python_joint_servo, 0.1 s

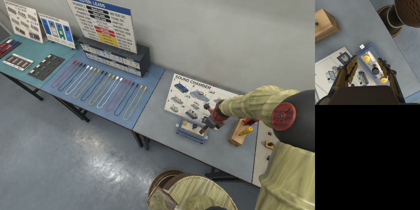R joints -22 6 42 106 0 26 133, 438 164 153, 0 0 -100, -94 35 0, 70. Torso joints 314. Base. Camera 29 234 987, 38 29 -88, 61 -79 0
arm.servo_j([-0.382, 0.101, 0.739, 1.849, 0.000, 0.450, 2.314])
arm.gripper.move(0.070)
torso.move(0.314)
base.move(0.000, 0.000, 0.000)

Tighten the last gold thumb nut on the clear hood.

arm.servo_j([-0.387, 0.036, 0.720, 1.897, -0.001, 0.487, 2.320])
